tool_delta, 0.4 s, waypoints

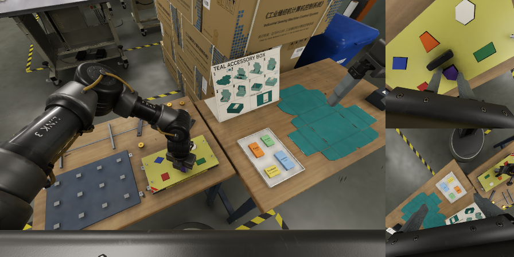R 362 258 261, 0 100 0, -100 0 0, 110. L -45 703 295, 0 100 0, 92 0 -38, 36. Base. Head 0 54. Camera 742, 0 81 58, 100 0 0

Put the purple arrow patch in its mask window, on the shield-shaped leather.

R500500500 L500501505500500500510 B500500500 E499499
